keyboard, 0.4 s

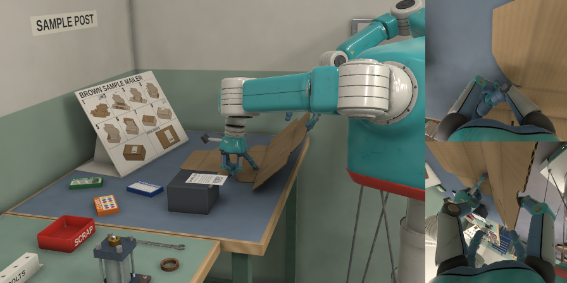R 246 393 1433, -55 77 -33, 52 0 -86, 76, tips 0 -45 123, 47 0 123, 0 44 123, -44 0 123. L 34 545 1380, -12 99 -9, -57 0 82, 0, tips 0 -25 79, -13 0 93, 0 1 108, -99 0 106. Base. Camera 554, -1 30 95, 100 4 0

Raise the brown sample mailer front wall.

R> a84 r50 w21 index -2 0 0 B 0 0 0.1
